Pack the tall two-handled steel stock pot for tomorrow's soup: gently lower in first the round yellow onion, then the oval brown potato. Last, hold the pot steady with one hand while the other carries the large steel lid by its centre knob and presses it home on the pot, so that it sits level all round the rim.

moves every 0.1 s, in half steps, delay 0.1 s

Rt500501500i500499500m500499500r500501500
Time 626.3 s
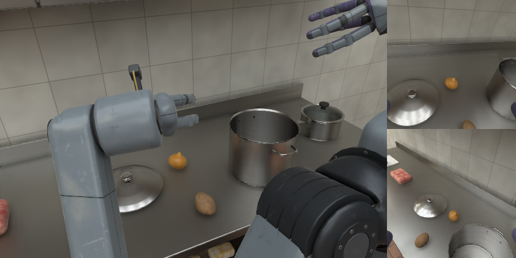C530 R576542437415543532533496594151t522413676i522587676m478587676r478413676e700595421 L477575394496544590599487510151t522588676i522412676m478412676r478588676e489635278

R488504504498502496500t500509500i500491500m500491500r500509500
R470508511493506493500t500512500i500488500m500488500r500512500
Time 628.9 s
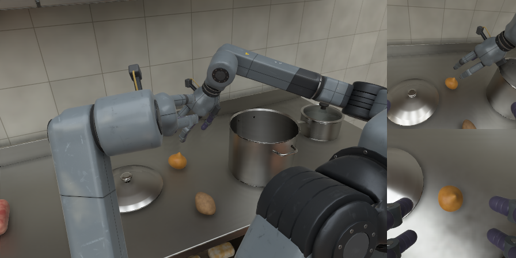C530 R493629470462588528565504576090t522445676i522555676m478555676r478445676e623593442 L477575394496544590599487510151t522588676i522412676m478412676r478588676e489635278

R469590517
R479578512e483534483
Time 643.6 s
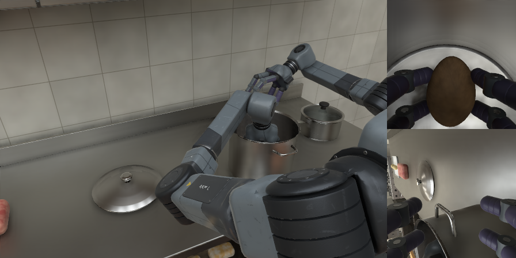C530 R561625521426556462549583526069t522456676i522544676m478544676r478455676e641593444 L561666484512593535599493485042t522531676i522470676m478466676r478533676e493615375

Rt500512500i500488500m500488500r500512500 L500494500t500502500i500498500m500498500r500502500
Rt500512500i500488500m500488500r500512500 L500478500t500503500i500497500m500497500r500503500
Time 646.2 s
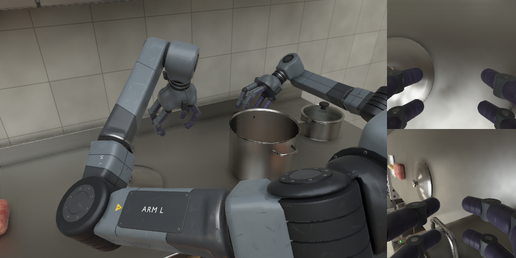C530 R549634515427556462550583526025t522478676i522522676m478522676r478477676e639599442 L478617457482591537588498547068t522544676i522456676m478456676r478544676e457596342

L399538476499490502500
L399538476499490502500
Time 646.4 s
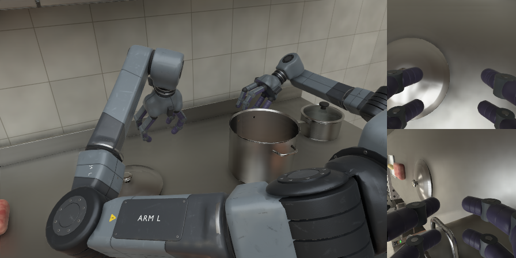C530 R549634515427556462550583526025t522478676i522522676m478522676r478477676e639599442 L467621455479591536586499551068t522544676i522456676m478456676r478544676e455596336

L401538478502490501500
L406544478502492501500
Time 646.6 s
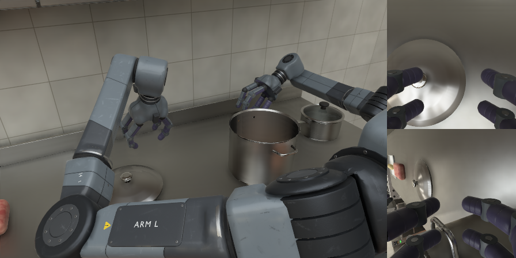C530 R549634515427556462550583526025t522478676i522522676m478522676r478477676e639599442 L456625452478591535584499554068t522544676i522456676m478456676r478544676e454596330

L413552481500492503500
L435564489500494503500
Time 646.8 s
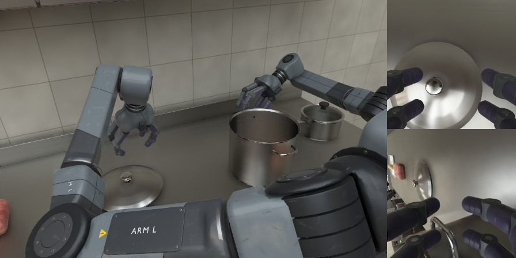C530 R549634515427556462550583526025t522478676i522522676m478522676r478477676e639599442 L448629450477591535583499556068t522544676i522456676m478456676r478544676e453596325

L461574497
L480566501502498501500
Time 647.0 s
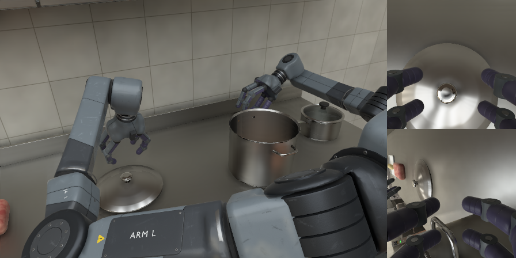C530 R549634515427556462550583526025t522478676i522522676m478522676r478477676e639599442 L439638449476591535582500558068t522544676i522456676m478456676r478544676e453596322

L493548503
L499526502
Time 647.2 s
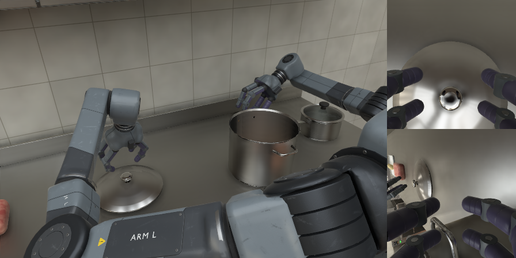C530 R549634515427556462550583526025t522478676i522522676m478522676r478477676e639599442 L437645449475590535581500558068t522544676i522456676m478456676r478544676e453598321

L502506501500500500500
hold
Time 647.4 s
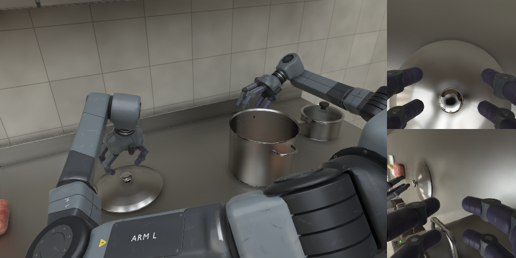C530 R549634515427556462550583526025t522478676i522522676m478522676r478477676e639599442 L437647449475590535581500558068t522544676i522456676m478456676r478544676e453599321

hold
hold
hold
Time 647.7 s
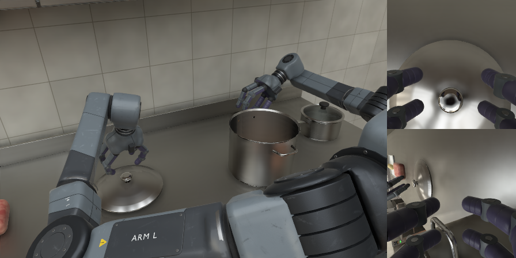C530 R549634515427556462550583526025t522478676i522522676m478522676r478477676e639599442 L437647449475590535581500559068t522544676i522456676m478456676r478544676e453599321

L500514500t500495500i500505500m500505500r500495500
L499528502
